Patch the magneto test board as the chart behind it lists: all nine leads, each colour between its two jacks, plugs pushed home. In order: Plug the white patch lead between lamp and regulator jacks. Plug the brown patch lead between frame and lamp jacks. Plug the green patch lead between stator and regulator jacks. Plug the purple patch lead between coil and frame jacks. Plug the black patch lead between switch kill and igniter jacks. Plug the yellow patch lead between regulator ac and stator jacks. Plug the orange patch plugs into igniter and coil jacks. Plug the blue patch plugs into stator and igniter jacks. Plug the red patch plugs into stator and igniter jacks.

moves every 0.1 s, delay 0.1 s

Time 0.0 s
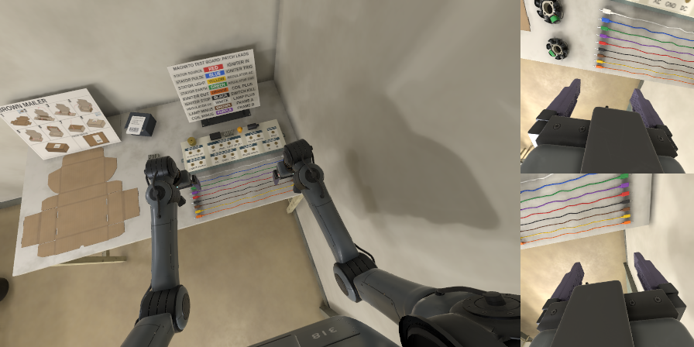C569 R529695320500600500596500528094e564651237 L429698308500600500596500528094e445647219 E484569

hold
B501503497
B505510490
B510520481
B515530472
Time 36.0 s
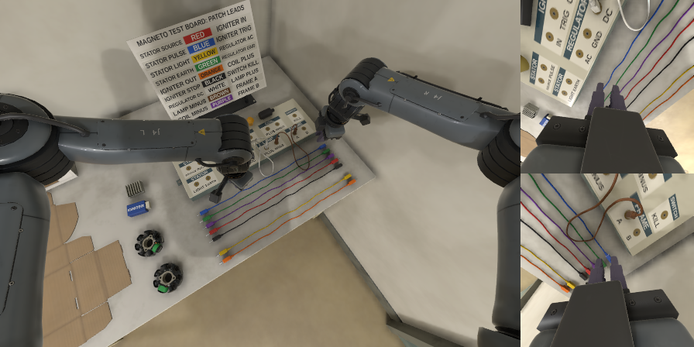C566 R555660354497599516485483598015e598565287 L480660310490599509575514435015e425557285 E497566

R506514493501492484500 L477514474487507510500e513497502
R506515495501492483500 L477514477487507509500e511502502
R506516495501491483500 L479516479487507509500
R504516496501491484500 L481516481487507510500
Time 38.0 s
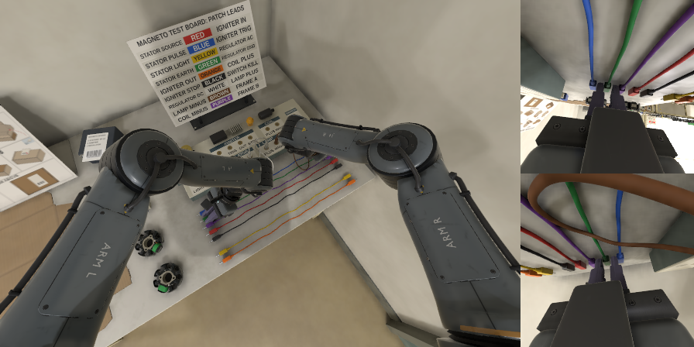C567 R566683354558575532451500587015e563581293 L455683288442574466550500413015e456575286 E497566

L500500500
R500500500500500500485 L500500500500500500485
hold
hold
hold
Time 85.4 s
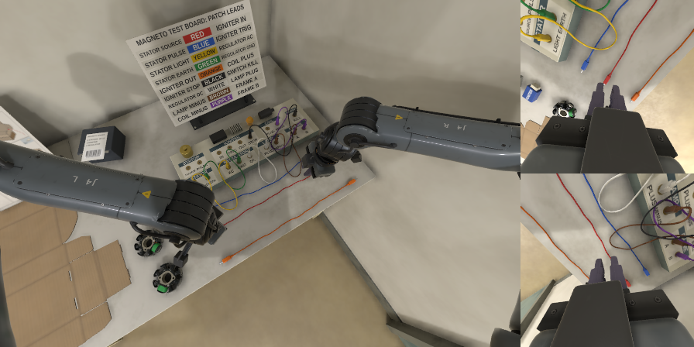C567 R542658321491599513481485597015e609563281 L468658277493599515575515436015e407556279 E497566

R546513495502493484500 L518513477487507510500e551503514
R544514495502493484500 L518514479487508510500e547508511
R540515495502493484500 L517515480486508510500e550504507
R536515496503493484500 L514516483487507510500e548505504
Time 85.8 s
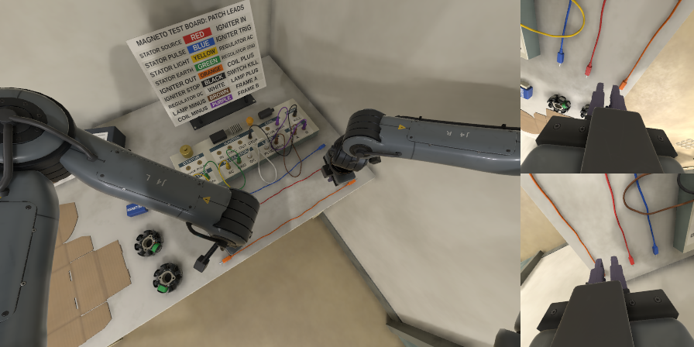C567 R562664319513598516467489594015e611562280 L476664267478597497565512425015e430556286 E497566

R532516497503493483500 L512516485488507509500
R527517497502493483500 L509517487487508509500
R522517498502493484500 L507517489487508510500
R516516499502493486500 L505516492489506509500
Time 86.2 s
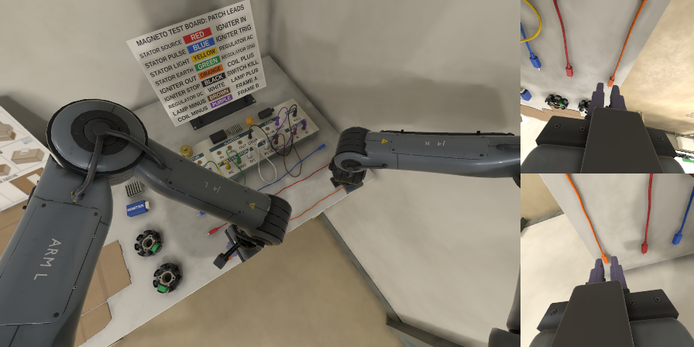C567 R576672317535591523455495589015e608564282 L481672260462591481554505416015e449561287 E497566

R510515500502494489500 L503515495491505507500
R504510500501497493500 L500510498495503504500
hold
L500500500
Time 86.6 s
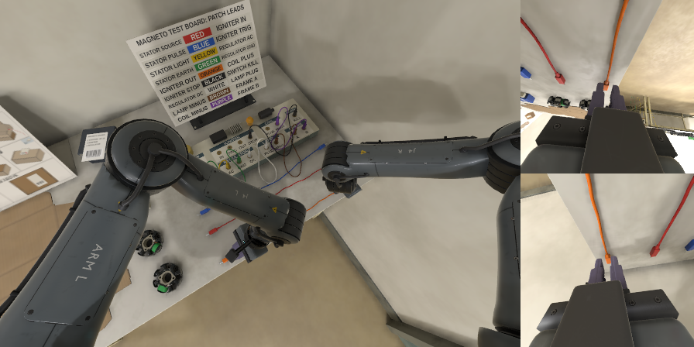C567 R580677317546585527448501586015e601569286 L482677258453585474548500413015e460569285 E497566

hold
R501500501501500500500 L499500499499500500500
R507501505503500496500 L493501497497499504500
R513502508505501492500 L486502494496499508500
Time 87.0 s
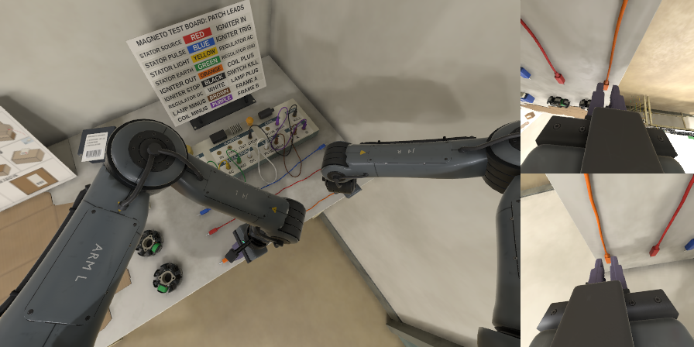C567 R580677318546584528448500586015e600569286 L481677258453584473549500413015e460569285 E497566

R513504508505501490500e481507508 L485505492495499510500
R511508506505501491500 L487508493495498509500
R508511504504501494500 L492511495497499506500
R503513502 L497512498499500502500
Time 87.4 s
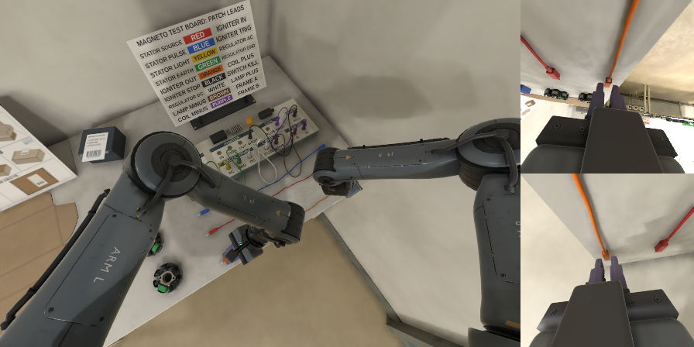C567 R586680321557575533450500586015e594572289 L475680255443575466551500414015e464574284 E497566

R501508500 L500508500
hold
L500500500
R500500500500500500485 L500500499500500500485
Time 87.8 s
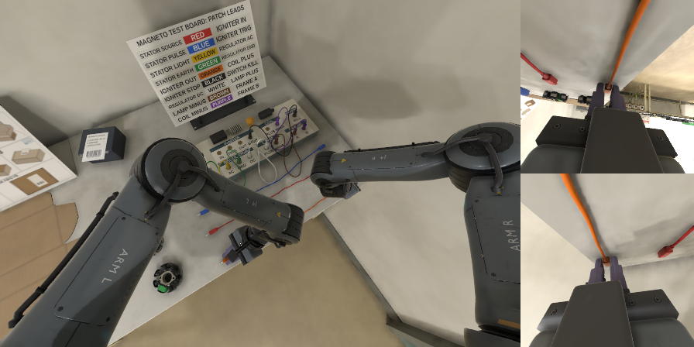C566 R586683321558574534450500587015e592576289 L475683255442574466551500414015e465577283 E497566

hold
hold
hold
hold
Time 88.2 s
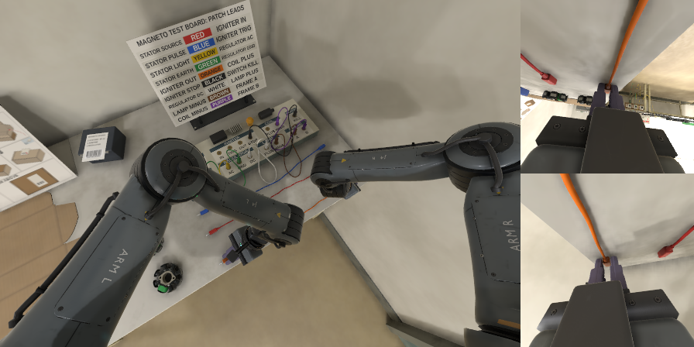C567 R586683321558574534450500587014e592576289 L475683255442574466551500414011e465577283 E497566

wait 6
R499500500
hold
hold
hold
R497488500500501503500 L502488503502499499500
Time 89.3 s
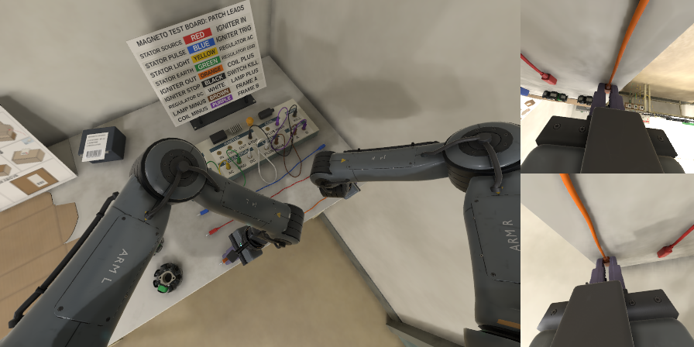C567 R586682321558574534450500587011e592576289 L475683255442574466551500414011e465577283 E497566

R493476500500503506500 L504475507505497497500e493469505
R489470503500506510500 L506469514509494495500e488456504
R485468505500508514500e522474491 L506469518512492494500e480459504
R481469506500508516500e518471491 L506469521513491493500
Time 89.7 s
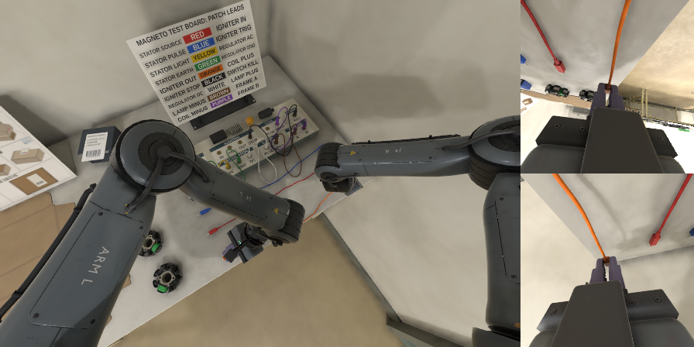C566 R583673322553579531454495589011e597568287 L476673258447579470555505416011e462565285 E497566

R478471510501508516500e512469492 L506471526514491493500
R476475513501509516500e509477493 L505475530515491493500e480464497
R474475515500509517500 L505476533515491493500e483463494
R472478517500509517500 L505478536514492492500e481471494
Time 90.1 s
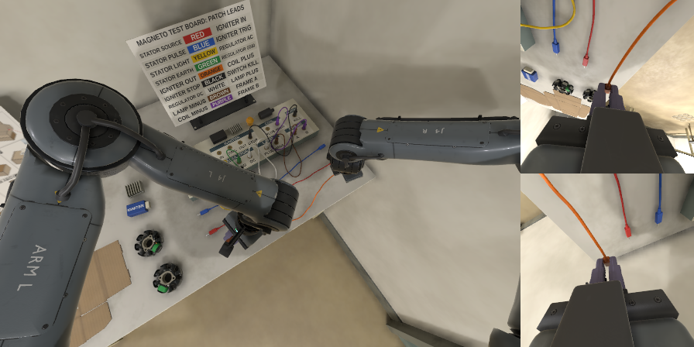C567 R574661326536589527469485594011e603557284 L479661269460590482567515427011e452550285 E497566

R471480519501508516500 L504480539514492492500
R469482522501508516500 L503482542515491493500
R468484523500509516500 L503484543515491493500e479493498
R468486523500509516500 L503486544515491493500e480495498
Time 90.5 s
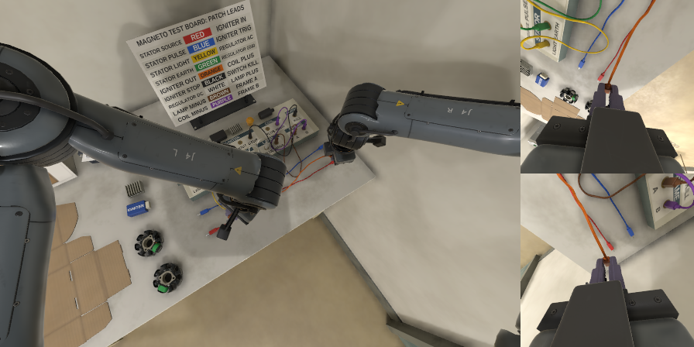C567 R561652334516596524486478597011e605554282 L481652286472596498578522441011e443540282 E497566

R467489524501508517500 L502489546514492493500e484496498
R467492525501508517500 L502492546515492492500e487497498
R467493526501509516500 L502493546515491492500e489497498
R466495526501509516500 L501495546515491493500e488509502
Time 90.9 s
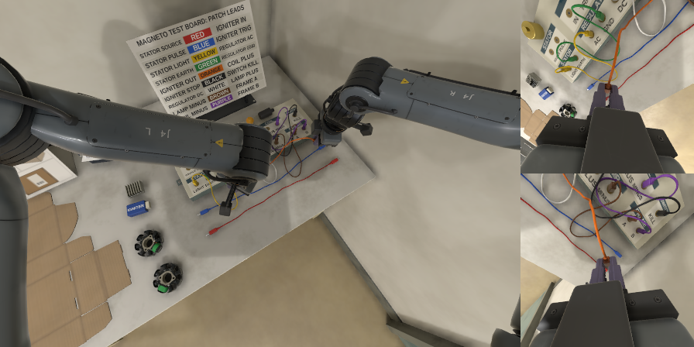C567 R546647345494597523505477597011e603556284 L482647306482597516587524457011e435538282 E497566

R467498525501508517500 L501498546515492493500e485517504
R469501525501509517500 L501501544515492492500e486518504
R471503524501509516500 L501503542515491492500e489519504
R471505523502508516500 L500506540515491493500e490525505
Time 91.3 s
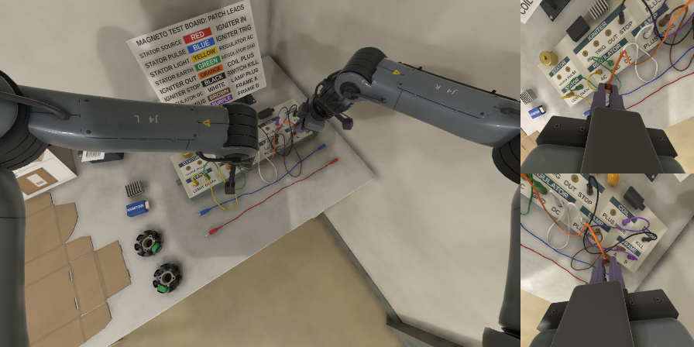C567 R531645356474593526524480595011e599562286 L482645327489593536594521475011e430543283 E497566

R473508523502509517500 L500509538515492493500e490529505
R476511521501509517500 L501512535515492492500e490531504
R477514519501509516500 L501514532515492492500e489537503
R480516517501509516500 L500517528515491492500e489542502
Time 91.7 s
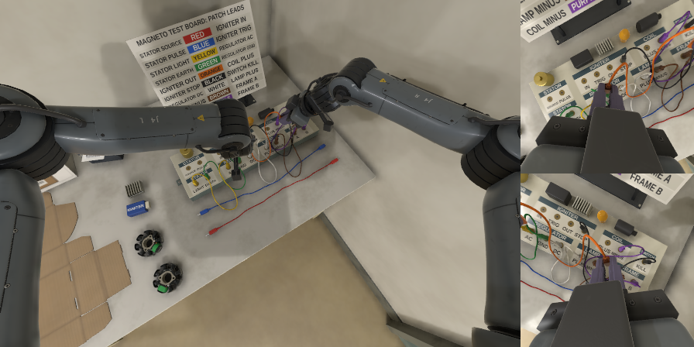C566 R519649366456584532540487591011e596571288 L482649344493584554599514492011e426555285 E497566

R483519514501508516500 L500520525515491493500e492543500
R487523511501507515500 L500523520513493494500e492543497
R489526509501507512500 L500526515511495495500e492541495
R493526505501504507500 L500526508507497497500e495533495
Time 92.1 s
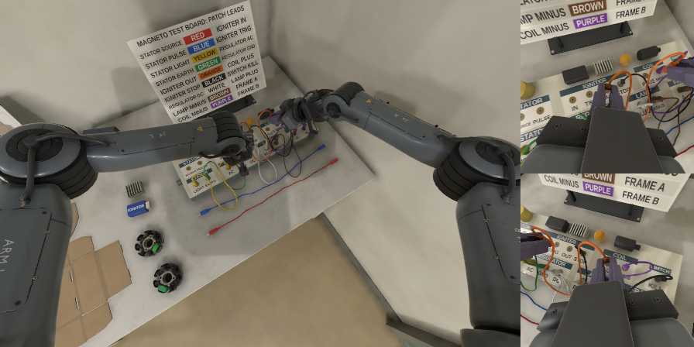C566 R511657373442571539553497585011e594584287 L482657356493571570600504507011e422574285 E497566

R497522503 L500523503
R500513502 L501514501
R500505500
hold
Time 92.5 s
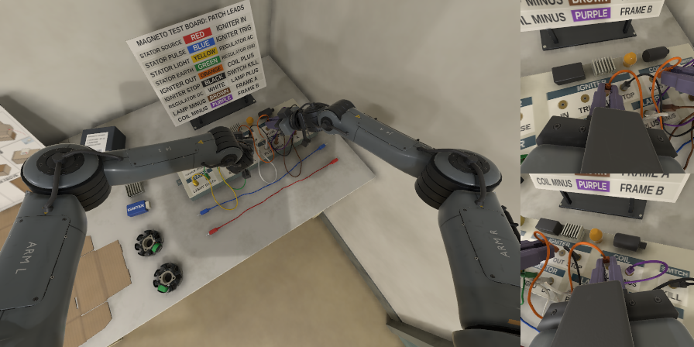C567 R509666375439567542556500583011e591591286 L482666358492567574600501510011e422583283 E497566

hold
R500502499 L500502500
R500504499 L499504500
R500506499 L499506500
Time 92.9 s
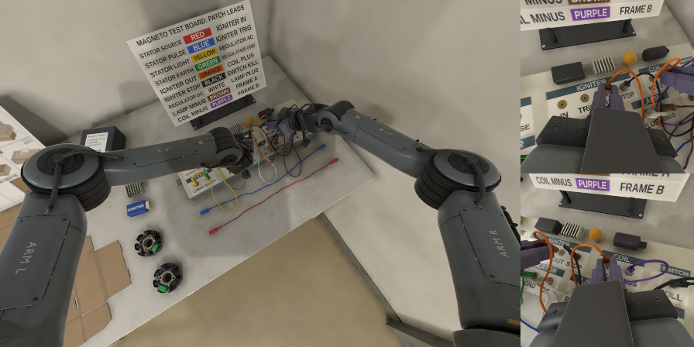C567 R509667374439567542556500583011e591592286 L482666358493567574600500510011e422583283 E497566

R500507499 L499507499
hold
L500503499
L500502499499500500500
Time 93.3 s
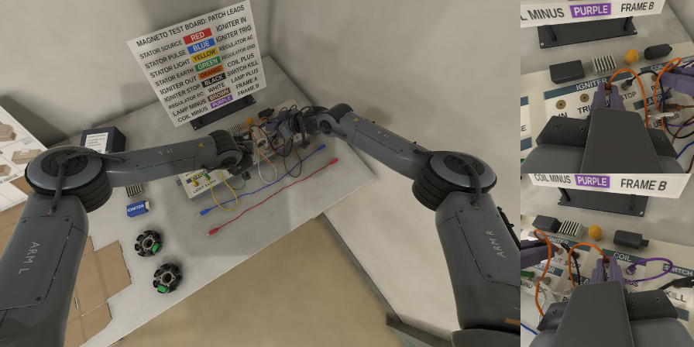C566 R509668374438567542556500583011e590593286 L482668358493567574600500510011e422584283 E497566

hold
R501504499499500499500 L500503498
R504512495498500498500 L500509495498500500500
R506521492497501497500 L499516492496501500500
R507522489496501496500 L499517490496501501500
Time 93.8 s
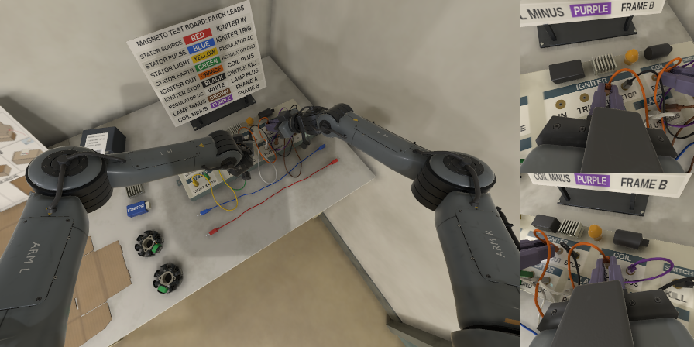C566 R509669374439567541556500583011e590593286 L482669358493567574600500510011e422585283 E497566

R508522487495500495500 L499516488496501501500
R508519487 L499514488
R508517488 L499511489
R503509494499500498500 L500505494499499500500
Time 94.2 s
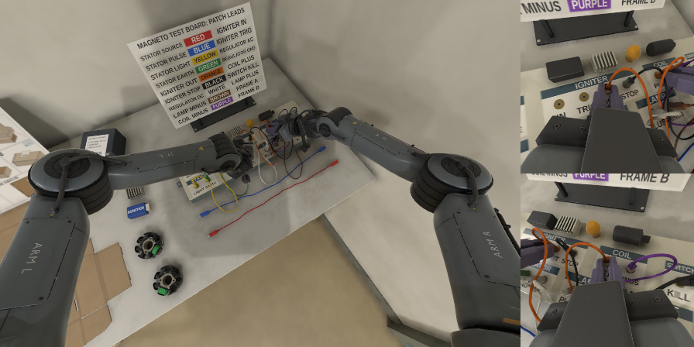C566 R510672373439568541556501583011e590595285 L482671357494568573600500508011e422586282 E497566

R499501500501500500500 L500500500501498500500e504497502
R498499501501500501500 L500499501
hold
R498498501
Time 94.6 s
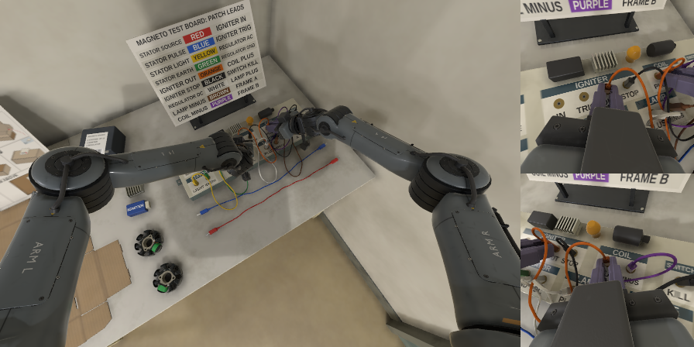C567 R510671374439567542556500583011e589594286 L482671358493567574600500510011e423585283 E497566

hold
hold
hold
R499500500500500500510 L500500500500500500510
R500500499500500500509 L500501499500500500509
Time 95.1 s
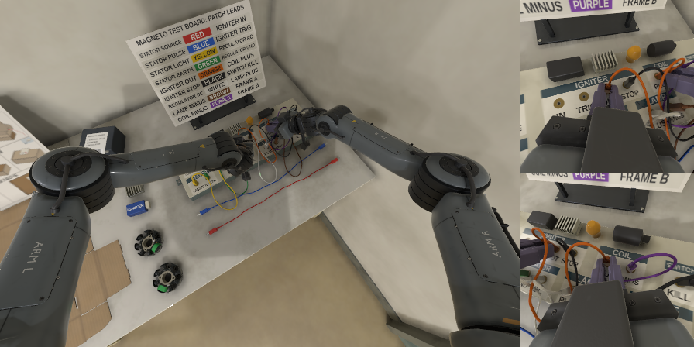C567 R510671374439568541556500583011e589594286 L482671358493567574600500510011e423585283 E497566

hold
hold
hold
R501501500 L500501500
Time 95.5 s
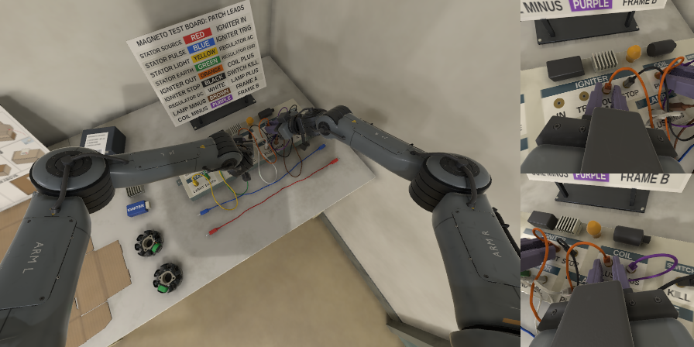C567 R510671374439568541556500583021e589594286 L482671358493567574600500510020e423585283 E497566

hold
hold
hold
R504489497 L500489495
R509478494500499499500 L500478489499501500500
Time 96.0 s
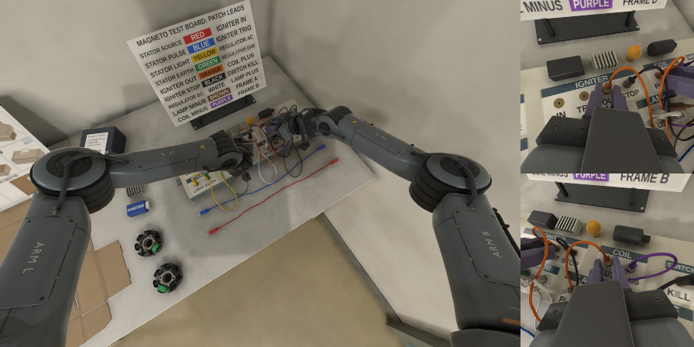C567 R510671374439568541556500583020e589594286 L482671358493567574600500510020e423585283 E497566

R514474494500497495500 L499474485496503502500
R514477492500493490500 L498476483491506505500e493483501
R515479491500491487500 L496479481488509507500
R516483491499490485500 L496482479487510507500
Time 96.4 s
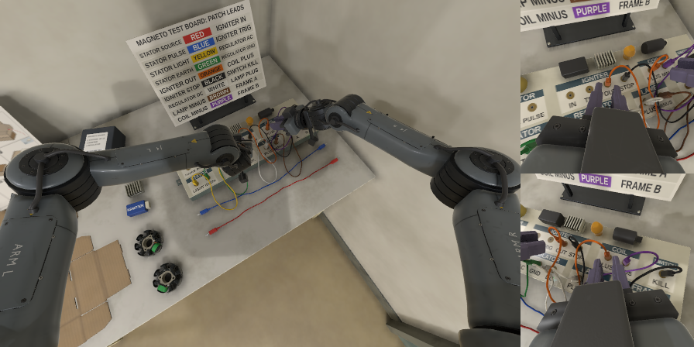C567 R515661371442572539552496586020e596586286 L481661351494572569600504504020e418580283 E497566

R517486491499490485500 L495486476486510507500
R518488491500490485500 L493489476486510508500
R519491490500490484500 L492491475486509508500
R519493491499490484500 L492493474486509507500e497485501
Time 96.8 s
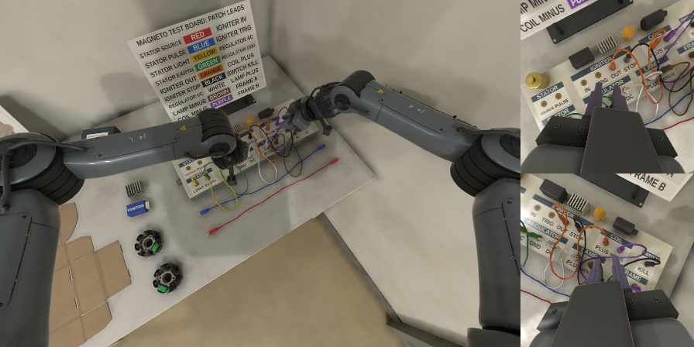C567 R523654367455584531536486592020e597575287 L479654341495584555598514487020e415573283 E497566

R519496491499490485500e492478505 L490495474486510507500e500481501
R519498492499490485500 L489497474486510508500
R519499492499490484500 L490499474486510508500e505478501
R519501492500490484500 L490501474486510507500e507474501
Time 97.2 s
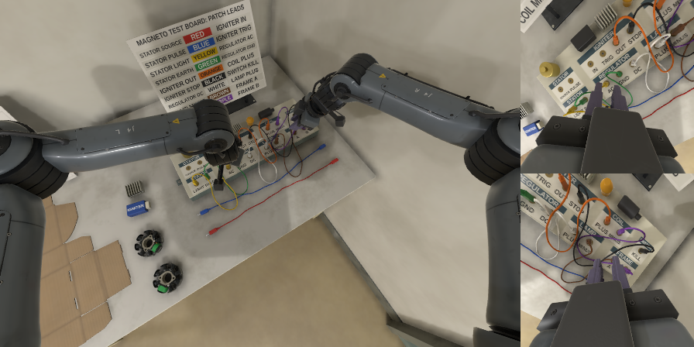C567 R531652363471593525518480596020e594566288 L475652330492592537593520469020e414567283 E497566

R519503493500490485500 L488502475486510507500e505479500
R519505492499490485495 L489505474486510507495e509484501
R518505493500490485500 L489506475486510507500e511483501
R518507494500490485500 L489507477486510507500e512485501
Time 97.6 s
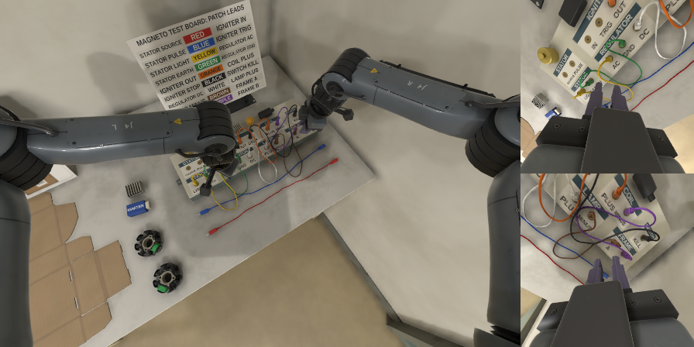C567 R540653359490597521497479598020e590560290 L470653318486597519584522451020e417557283 E497566

R517508494500490485500 L490508478487510507500e515489502
R516509495500491485500 L490509479487510508500e518491503
R516511495500491484500 L490510480486510508500e522490503
R514512496499490484500 L491511482486509507500e523494503
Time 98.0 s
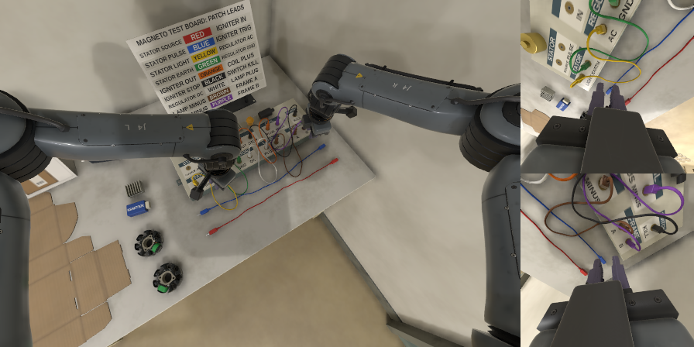C567 R547656357509597521478481596020e585558291 L466657308477597502573519434015e423552284 E497566

R513512497499490485500 L492512484487509507500e522502504
R511513497500490485500e484509504 L492513485487510507500e522508504
R511514497500490485500e484515504 L493514487486510507500e525510504
R508514498500490485500e482514503 L494514489487510507500e530509503
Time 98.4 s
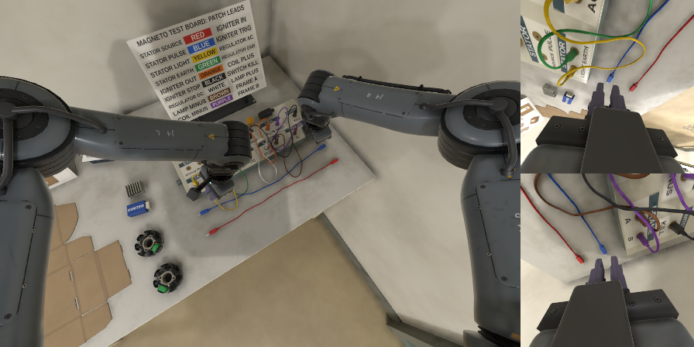C566 R553662355528593523460489591015e577560293 L462662301466593487561511421015e433552285 E497566

R506514500500491486500 L495515492488509507500e533509502
R504514500500493489500 L496514495490507506500e529512501
R502509499500496494500 L499508498495504503500
L500503499
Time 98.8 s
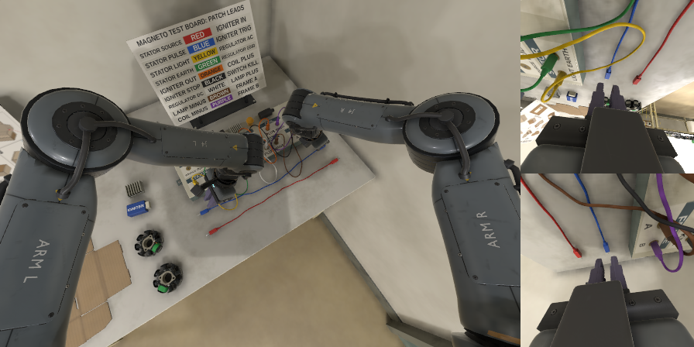C567 R556668355543586528446499584015e568566294 L459668297454585475549501413015e447557286 E497566

hold
L500500501500500500500
hold
R501501501501500499500 L499501499500500501500
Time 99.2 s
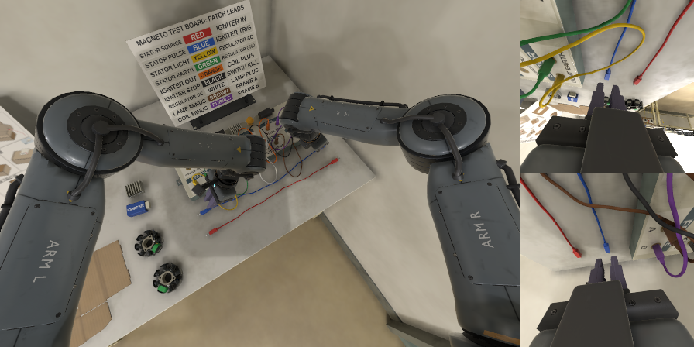C566 R556669355544585529446500584015e568567294 L459669297453585475548500412015e448558286 E497566

R507505505503498496500 L493505496498501504500
R512511508505497492500 L486510493495502508500
R514521508506497491500e495528499 L486521492495502510500
R511528508506497491500e496539497 L488529493495502510500
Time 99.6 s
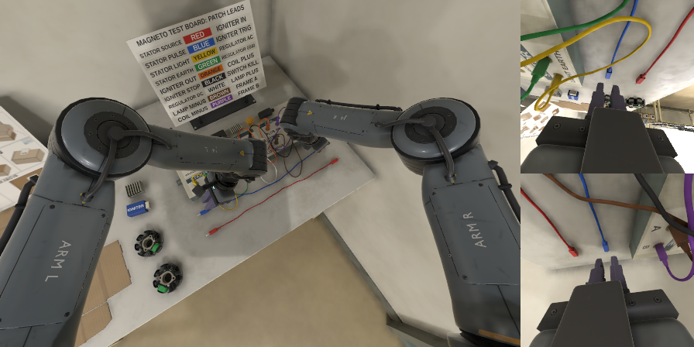C566 R559671357549581533444500583015e566569294 L456671296448581472547500412015e451561286 E497566

R508526504504498494500e498533496 L493525495
R502518502e502521496 L496517498
R500508502 L498508501
hold
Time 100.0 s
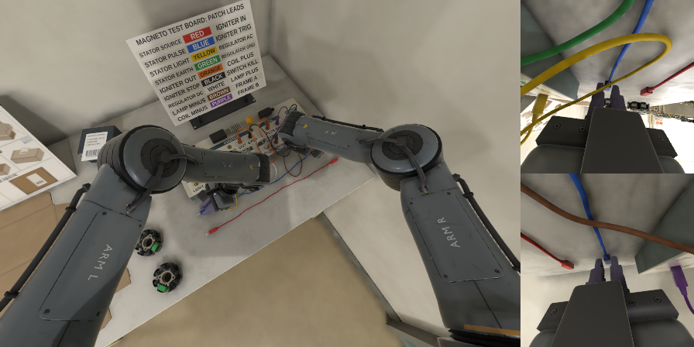C567 R562682359554574539441500581015e565583293 L453682293441574469545500411015e458572286 E497566

hold
R500500500500500500485 L500500500500500500485
hold
hold
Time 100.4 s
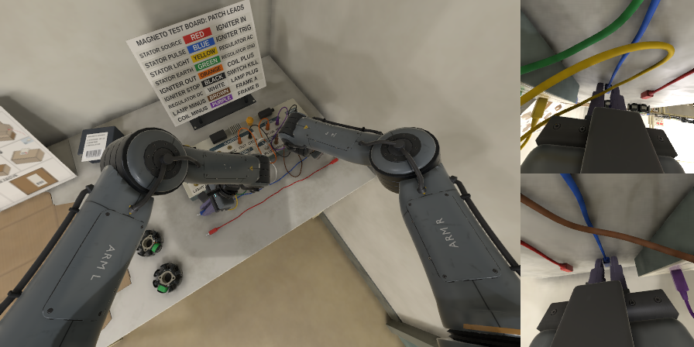C567 R563682359554574539441500581015e565584292 L453682294441574470545500411015e458573285 E497566

hold
hold
hold
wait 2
R502488497 L501488497
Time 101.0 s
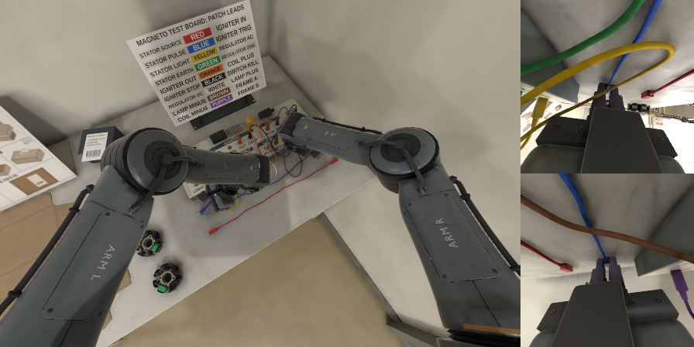C567 R563682359554574539441500581011e565584292 L453682294440574470545500411011e458573285 E497566

R505477492 L504477492
R513477481 L513477480
R521483468 L520483467e501484500
R522485462500502502500 L522484463501499500500e507479498
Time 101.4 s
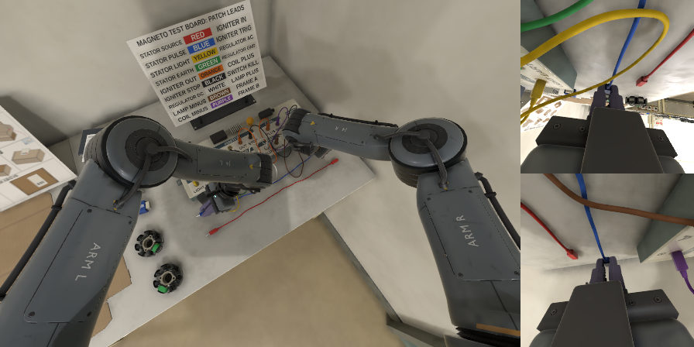C566 R565675355554574540441500581011e573577293 L455675289441575470545500411011e456567286 E497566

R518482466500503505500 L521482468504497498500e502476498
R506478479500506510500e528473493 L514478484508494495500e485475500
R493477489499509514500e520471494 L507476499512491493500e475468499
R483477495499510516500e517478494 L502476507514490492500e471467497
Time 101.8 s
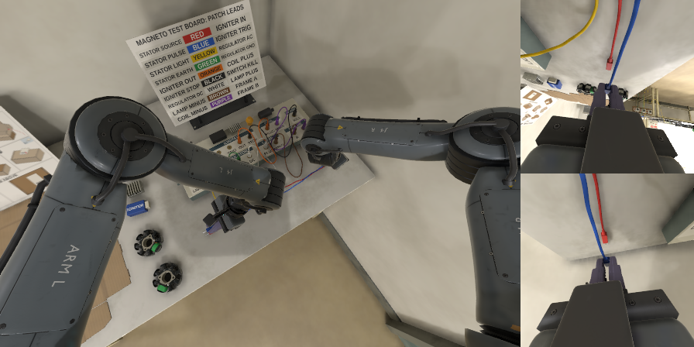C567 R572667341549578538445495583011e588567291 L464667276444579473549505413011e454557286 E497566

R479478497499510517500e513480494 L502478510514491492500
R475479498499509517500e508480495 L501479513514491492500
R470480500499509516500e505484496 L498480516514490492500
R465482501500510516500 L496482519514490492500
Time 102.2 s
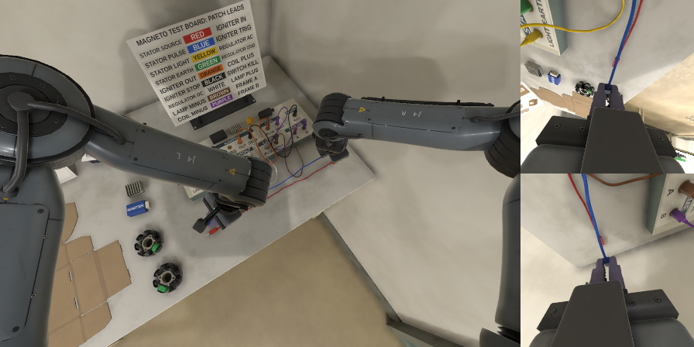C567 R563657339533589531460484590011e594557288 L465657281458589485562516423011e441543284 E497566

R463484502500510517500 L495484521514491492500
R460486503499509517500 L494486523514491492500
R458488504499509517500 L493487525514491492500
R455489505500509517500 L491489527514491492500
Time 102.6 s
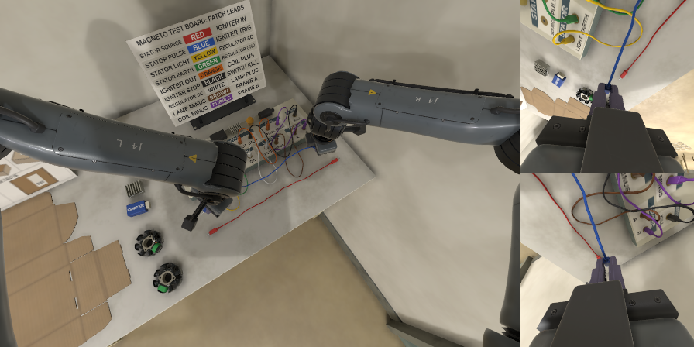C567 R547649340514595526479477595011e595556287 L463649290471596500575523438011e427537280 E497566

R454491506500509516500e493503503 L491491528515491492500
R453493507500509516500e490507504 L491493529515491492500e471504492
R453495507500509517500e492514504 L490494529514491492500e469509492
R453497507500510517500 L489497529514491492500e471513493
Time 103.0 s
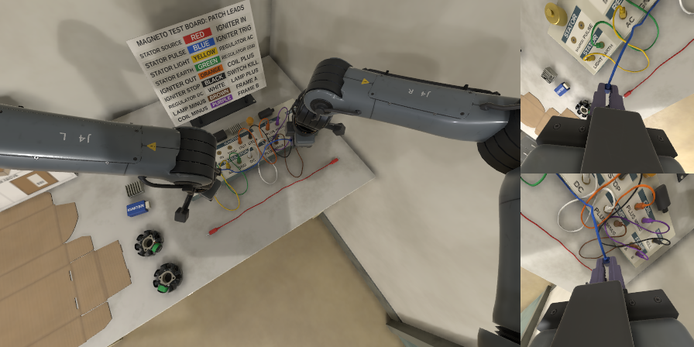C567 R526645342494596526499474597011e591558289 L459645302481597518585525454011e414535276 E497566

R453498508500510517500 L489499529515491492500e474514493
R454501509500509517500 L489502529515491492500e475516493
R456504508500509517500 L489503528515491492500e475524494
R458506507500509516500 L490506526515491492500e476527494
